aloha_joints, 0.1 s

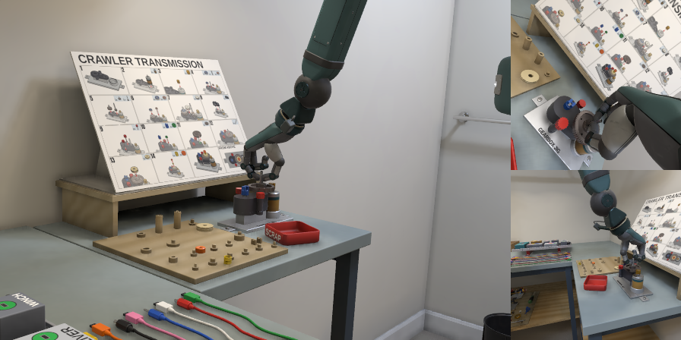R joints 17 59 101 -17 -9, 617 -158 90, -2 -9 -100, 99 -17 0, 0, tips 18 36 106, 19 54 108, 6 43 67. Torso joints 852. Base. Camera 125 1036 336, 39 -91 -17, -92 -40 5
[0.293, 1.025, 1.768, -0.304, -0.153, 0.00, 0.018, 0.036, 0.106, 0.019, 0.054, 0.108, 0.006, 0.043, 0.067, 0.852, 0.000, 0.000, 0.000]

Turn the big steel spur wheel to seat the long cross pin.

[0.300, 1.025, 1.771, -0.297, -0.002, 0.00, 0.019, 0.040, 0.104, 0.020, 0.050, 0.105, 0.006, 0.043, 0.064, 0.852, 0.000, 0.000, 0.000]
